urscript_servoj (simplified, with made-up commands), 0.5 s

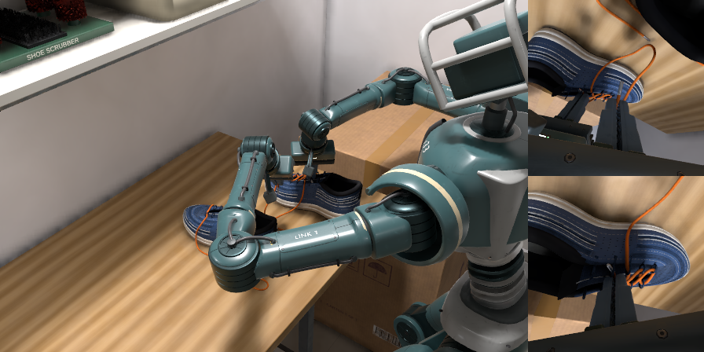R joints 89 6 -93 89 73 -100 125, 469 0 110, 25 -25 -94, 69 72 -1, 2. L joints 76 59 -73 115 93 -61 -2, 461 137 164, 25 -55 -80, 84 53 -10, 2. Torso joints 371. Base. Camera -278 889 919, 59 -56 -57, -70 -71 -3
right: servoj([1.5509, 0.1088, -1.6160, 1.5526, 1.2671, -1.7448, 2.1842])
right: rq_move(250)
left: servoj([1.3347, 1.0264, -1.2773, 2.0156, 1.6180, -1.0640, -0.0355])
left: rq_move(250)
set_torso([0.371])
set_base([0.000, 0.000, 0.0000])

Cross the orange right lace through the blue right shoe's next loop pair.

right: servoj([1.4875, 0.1925, -1.5050, 1.5002, 1.4075, -1.6681, 2.0774])
right: rq_move(255)
left: servoj([1.3316, 1.0269, -1.2789, 2.0160, 1.6148, -1.0600, -0.0364])
left: rq_move(255)
set_torso([0.374])
set_base([0.000, 0.000, -0.0002])
